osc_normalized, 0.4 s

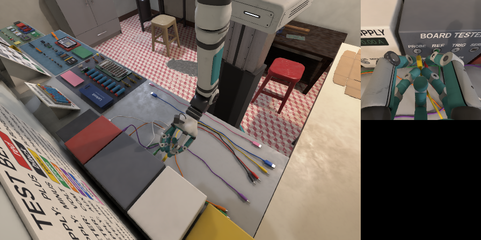R 562 153 102, 85 7 -53, -37 -62 -69, 23, tips 0 -29 147, 26 -9 146, 6 6 146, 12 -17 93, -8 -3 146. Base. Camera 717 393 669, -40 -44 -80, -72 70 -3

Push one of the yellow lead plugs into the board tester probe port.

[0.030, 0.011, 0.005, 0.000, 0.000, 0.000, 0.73, 0.000, 0.000, 0.000, 0.000, 0.000, 0.000, 0.000, 0.000, 0.000, 0.000, 0.000, 0.000, 0.000, 0.000, 0.000, 0.000, 0.000, 0.000]
